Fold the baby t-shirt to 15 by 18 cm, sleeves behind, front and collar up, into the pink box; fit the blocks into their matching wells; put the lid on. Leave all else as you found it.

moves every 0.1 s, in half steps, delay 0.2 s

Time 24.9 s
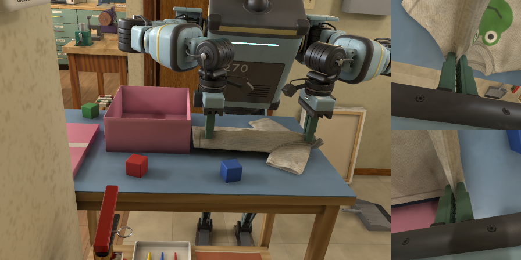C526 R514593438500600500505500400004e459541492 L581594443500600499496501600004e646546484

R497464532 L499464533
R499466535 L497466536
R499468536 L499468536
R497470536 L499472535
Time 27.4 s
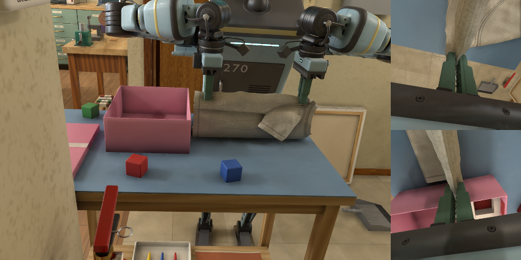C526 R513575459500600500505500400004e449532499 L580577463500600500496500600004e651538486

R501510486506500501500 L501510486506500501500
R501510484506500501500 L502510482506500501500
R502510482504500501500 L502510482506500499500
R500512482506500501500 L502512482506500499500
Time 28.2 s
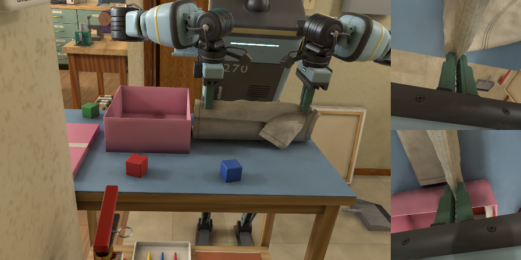C526 R513579453500600507505507400004e453535496 L580580457500600508495492600004e649540485

R503518478510500500500 L503520478510500500500
R501520478510500500500 L501520478510500500500
R501522478510500500500 L501520478510500500500
R501524478510500500500e530508486 L501522478512500500500
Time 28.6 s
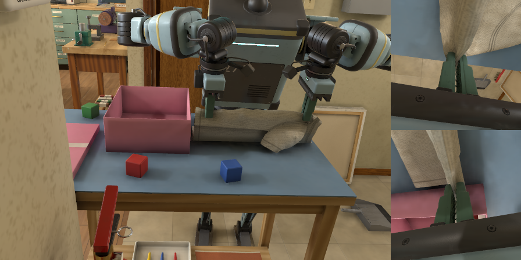C526 R513583447499599515505515401004e459537493 L580585452499599515496484599004e646543484

R501524478512500502500e533510487 L501524478512500500500
R501524478512500502500e535512487 L501524478510500500500
R503526478512500500500e537512487 L503526478510500500500
R503524478510500500500e540514486 L503524478512500500500
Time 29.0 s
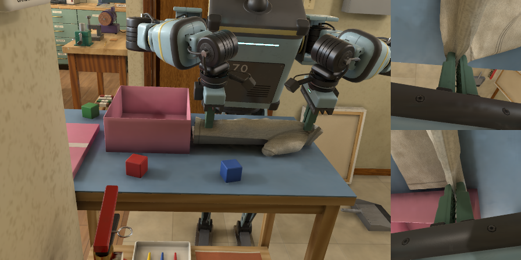C526 R513589442499597524505524403004e465540489 L580590447499597524496476597004e641545482

R503524478510500500500 L500524480512500500500
R501522478510500500500 L501520478510500502500
R500522480510500502500 L503522478508500502500
R502520480506500501500 L503520478506500499500
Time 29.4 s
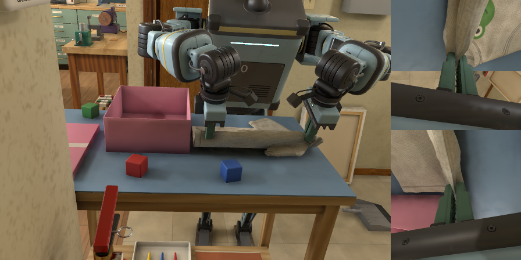C526 R514594437499595532505532405004e474543486 L580595442499595533496467594004e634548481

R503520478506500501500 L500520480504500499500
R500520480506500501500 L500518480504500499500
R502518480504500501500 L500518482504500501500
R499516484504500501500 L499516484504500501500
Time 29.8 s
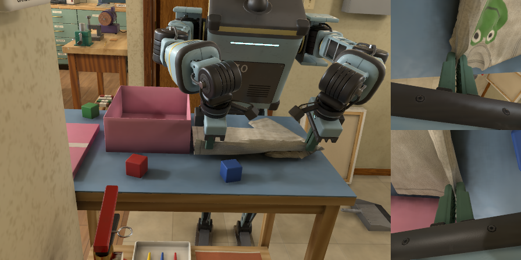C526 R514598433499593538504538407004e486546484 L581600437498593537496463593004e627551480

R500512490 L501514484504500499500
Re572510507 L501512486504500499500
Re552506505 L500508492
Re548506506
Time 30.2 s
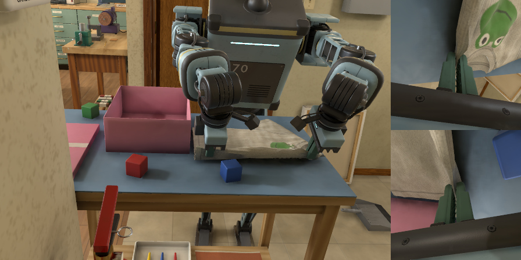C526 R514601430498592540504540408004e500550484 L581603433498591541496459591004e618552480

R500500500502500500500e548506506
hold
hold
hold
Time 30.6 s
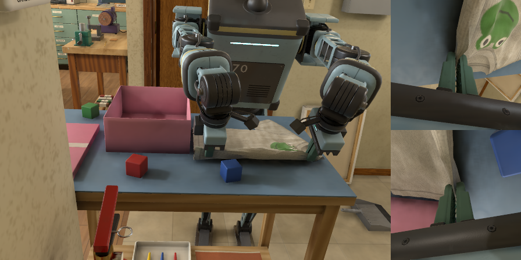C526 R514601430498592540504540408004e505550484 L581604433499591541496459591004e615552480

hold
hold
R500500498
R499504494496500499500e462496498 L500502498498500500500
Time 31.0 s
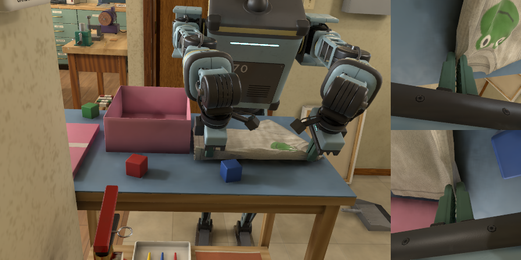C526 R514601430498592540504540409004e507550484 L581604433499591541496459591004e615552480

R499508494492500498500 L501506496496498501500
R499510494488500498500 L501508496494498501500
R502510492486502499500 L499508496492500500500
R502508492488502500500 L501506494492500500500
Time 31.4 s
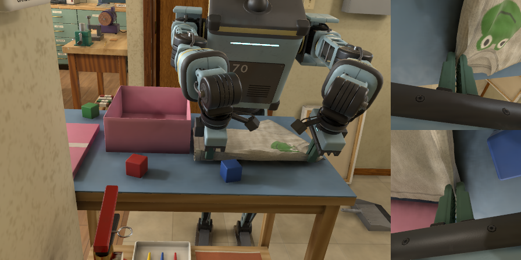C526 R514603429498593536505536407004e499550484 L581605432498592539495461592004e617552480

R501508494490500498500 L501506494494500501500
R499504496494500499500 L501504496496500499500
R500502498 L500500500498500500500
L500500500
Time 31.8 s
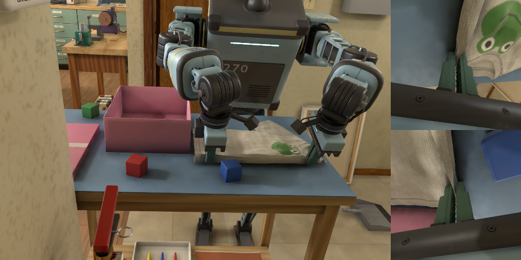C526 R514604427499596528504528404004e488549484 L581606431498594534495466594004e620553480

hold
hold
hold
hold
hold
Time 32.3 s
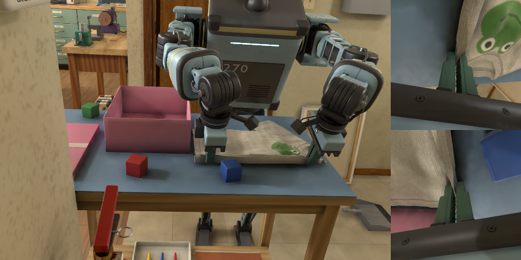C526 R514604427499596528504528404004e488549484 L581606431498594533495467594004e621553480

R500498498500500500512 L500498498500500500512
R498496498500500500524 L500496498500500500524
R499494496 L501494496
R501492496498500500503 L499492496
R501486496496500499500 L499488496496500499500
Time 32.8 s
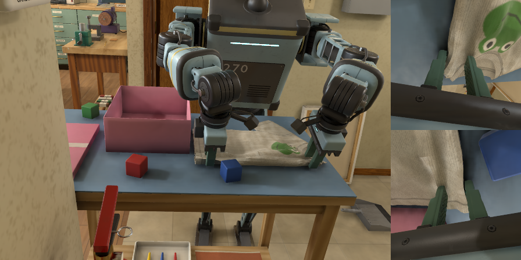C526 R514604427499596528504528404028e488549484 L581606431498594533495467594028e621553480

R499480496492500500503 L500482498490500498505
R501474496488500500500 L503476496488500500500
R501470496486500499504 L501474496486500499503e532478503
R499470496486500499500 L501472496484500499500
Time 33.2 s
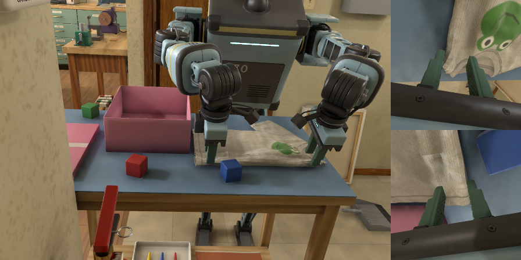C526 R514600426499597523504523403033e487547484 L581602430499596529495471596033e622551480

R500472500486500499500 L500472498484500499500
R501472506488500500500 L500472502486500499500
R500470512492500500504e467474511 L500472508488500500505
R497472522492500498500 L500474520490500500500
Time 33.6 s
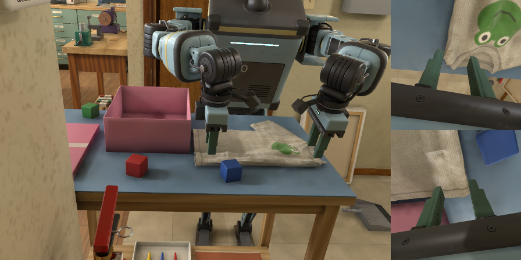C526 R514594425500599513504513401037e478543485 L581596429499599517495483598036e629547480

R497474534492500498500 L498474530490500500500
R497478542492500498500 L498476540490500500500
R496480546494500501504 L498480547492500500504
R498484549494500501500 L498484547492500500500
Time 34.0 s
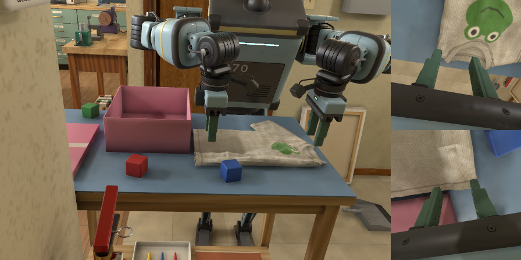C526 R514588431500600506504506400041e469538488 L581590434500600508495492600041e637544481

R498488547494500499500 L496486546494500501500e534488511
R497492542496500499500e464490517 L497488542494500499500
R497494536498500500500e474490517 L499490536496500499500
R500496520 L500494520
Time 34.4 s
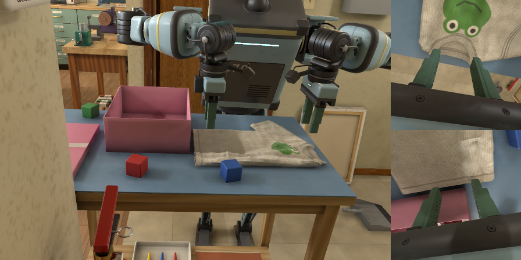C526 R514585441500600501504501400045e459536493 L580587445499600502495498600045e645542484

L501502506500500500500
hold
R498500500500500500500
hold
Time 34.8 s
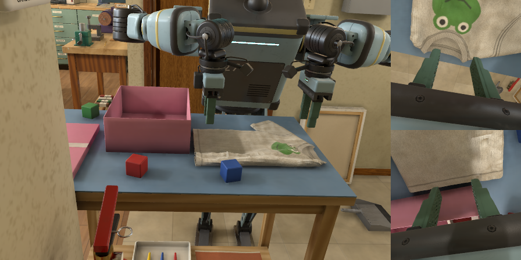C526 R513584445500600500504500400045e455535495 L580586448500600500495500600045e648540485

R500500500
L500500502
R501506506 L498504508
R499510516 L499508516
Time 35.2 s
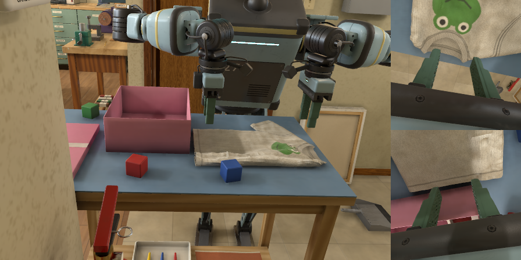C526 R513584445500600500504500400045e455535495 L580586448500600500495500600045e648540485

R497514522 L499514524
R499518524 L499518526
R499522524 L498520528
R499524524 L498522528
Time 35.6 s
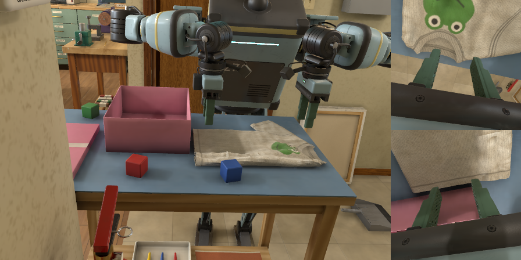C526 R513587449500600500504500400045e453536496 L580588452500600500495500600045e650541485

R499526524 L499526526
R499528524 L499528526
R500530520 L499530522
R499530516e491510504 L498532518
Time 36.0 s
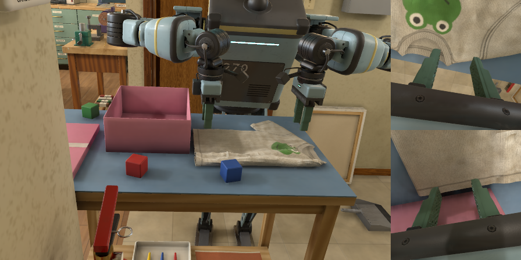C526 R513591453500600500504500400045e450538497 L580592458500600500495500600045e652544486

R500530512e493506503 L499532516e504514501
R500528510 L500530512
R500526508 L500526508
R498530508 L500532508
